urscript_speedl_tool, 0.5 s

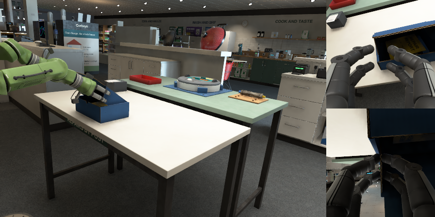R -251 265 1038, 59 52 62, -71 -3 71, 0, tips 18 -6 147, 18 8 146, -18 7 146, -18 -6 146. L -459 200 1115, 61 48 63, 62 20 -76, 23, tips 19 19 147, 18 -20 147, -18 -20 147, -18 20 147. Base. Camera 389, 2 28 96, 100 -7 0

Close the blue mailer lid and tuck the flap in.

speedl(in_tool([0.000, 0.000, 0.000, 0.00, 0.00, 0.00]), a=5) # right
rq_move(255) # right
set_thumb([0.000, 0.000, 0.000]) # right
set_index([0.000, 0.000, 0.000]) # right
set_middle([0.000, 0.000, 0.000]) # right
set_ring([0.000, 0.000, 0.000]) # right
speedl(in_tool([0.079, 0.045, -0.049, -0.06, -0.06, 1.29]), a=5) # left
rq_move(199) # left
set_thumb([0.000, 0.004, -0.002]) # left
set_index([0.000, -0.003, 0.000]) # left
set_middle([0.000, -0.004, -0.002]) # left
set_ring([0.000, 0.003, 0.000]) # left
set_base([0.000, 0.000, 0.000])
